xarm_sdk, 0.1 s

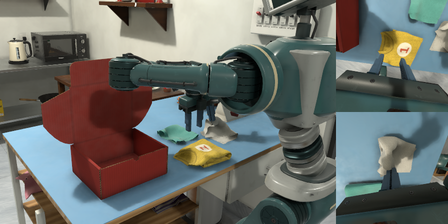R 455 -126 80, -22 -11 -97, -91 -33 25, 2. L 323 118 144, 4 -8 -100, 0 -100 8, 44. Base. Camera -428 869 570, 72 -60 -33, -63 -78 3
right.set_servo_cartesian([454.7, -126.3, 79.8, 165.8, -1.7, -69.8])
right.set_gripper_position(16)
left.set_servo_cartesian([323.1, 117.8, 144.1, 175.4, -2.1, 0.1])
left.set_gripper_position(342)
base.move(0.0, 0.0, 0.0)

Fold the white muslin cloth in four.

right.set_servo_cartesian([461.3, -118.0, 72.7, 164.1, -2.9, -76.4])
right.set_gripper_position(2)
left.set_servo_cartesian([323.1, 117.7, 144.1, 175.3, -2.1, 0.1])
base.move(-0.1, 0.0, 0.0)
